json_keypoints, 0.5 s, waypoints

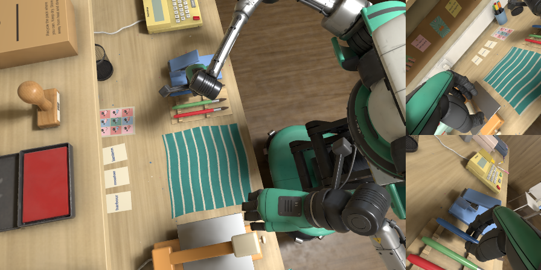R 567 -238 816, 0 1 -100, 3 -100 -1, 9, tips 15 34 124, 24 58 126, 6 58 125, -10 41 60, -21 40 54. L 466 170 1013, 0 0 -100, -96 26 0, 33, tips 15 -23 124, 21 -71 125, 4 -71 125, -12 -72 122, -27 -74 109. Base. Camera 613 224 1651, -5 -34 -94, -99 15 0
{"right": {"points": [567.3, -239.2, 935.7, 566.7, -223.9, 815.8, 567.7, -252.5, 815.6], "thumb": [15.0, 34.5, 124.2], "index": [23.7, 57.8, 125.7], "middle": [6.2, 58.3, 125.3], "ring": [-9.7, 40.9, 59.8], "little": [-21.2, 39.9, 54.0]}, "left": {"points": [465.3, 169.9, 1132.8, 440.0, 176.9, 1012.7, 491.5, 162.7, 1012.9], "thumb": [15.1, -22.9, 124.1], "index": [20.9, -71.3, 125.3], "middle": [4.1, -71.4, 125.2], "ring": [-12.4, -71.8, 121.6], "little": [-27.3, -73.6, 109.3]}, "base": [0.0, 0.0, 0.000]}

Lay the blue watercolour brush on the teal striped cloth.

{"right": {"points": [558.2, -173.2, 961.8, 553.5, -162.7, 841.9, 562.0, -180.7, 841.7], "thumb": [15.9, 40.8, 122.5], "index": [23.3, 54.7, 124.4], "middle": [6.0, 55.9, 124.1], "ring": [-9.8, 40.7, 60.2], "little": [-20.9, 39.4, 54.3]}, "left": {"points": [464.8, 169.9, 1133.0, 439.5, 176.9, 1012.9, 491.0, 162.7, 1013.2], "thumb": [15.2, -22.6, 124.1], "index": [20.9, -71.5, 125.3], "middle": [4.1, -71.5, 125.2], "ring": [-12.4, -71.8, 121.7], "little": [-27.3, -73.8, 109.3]}}
